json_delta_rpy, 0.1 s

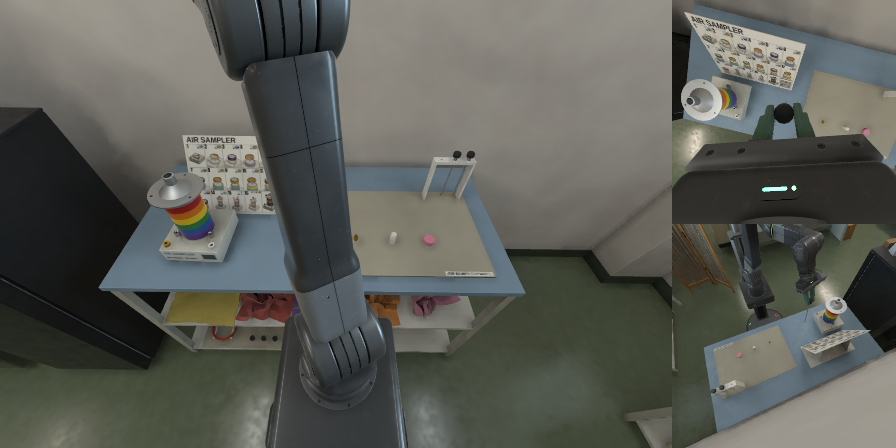R 598 188 1288, 33 10 -94, 32 -95 1, 27. Base. Head 1 49. Camera -91 2 1571, 65 1 -76, 2 -100 0

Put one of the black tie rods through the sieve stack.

{"arm": {"position": {"x": -6.2, "y": 22.5, "z": 2.3}, "rotation": {"roll": 0.2, "pitch": 0.0, "yaw": 1.7}, "grip": 0.16}}
